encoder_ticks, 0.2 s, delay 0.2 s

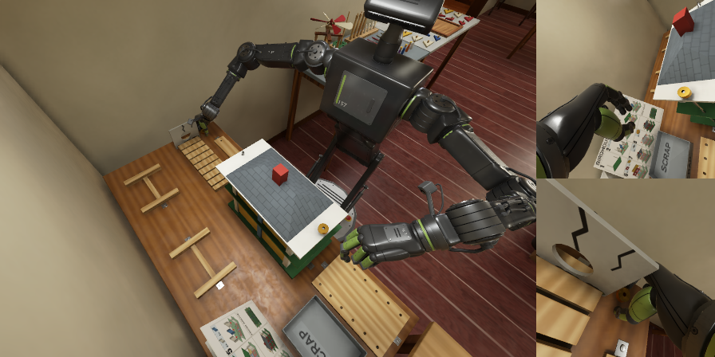R joints 46 72 -84 71 46 -62 119, 362 -646 5, 1 0 -100, -10 -99 0, 46, tips 15 17 124, 23 77 125, 6 77 125, -10 40 66, -22 39 59. L joints 88 62 -65 89 101 -63 -30, 567 288 411, 30 -5 -95, -58 78 -22, 21, tips 15 -29 124, 24 -64 126, 7 -65 125, -10 -41 66, -22 -39 60. Torso joints 458. Base. Camera 833 248 939, -43 -38 -82, -69 72 4
2569,2868,1095,2857,2575,1340,3402,46,15,17,124,23,77,125,6,77,125,-10,40,66,-22,39,59,3046,2756,1305,3062,3196,1335,1703,21,15,-29,124,24,-64,126,7,-65,125,-10,-41,66,-22,-39,60,458,0,0,2048

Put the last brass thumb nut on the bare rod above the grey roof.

2569,2868,1095,2857,2575,1340,3402,32,15,25,124,23,71,125,6,68,125,-10,40,66,-21,39,59,3046,2756,1305,3062,3196,1335,1703,21,15,-28,124,24,-65,126,7,-65,125,-10,-41,66,-21,-39,59,458,0,0,2048
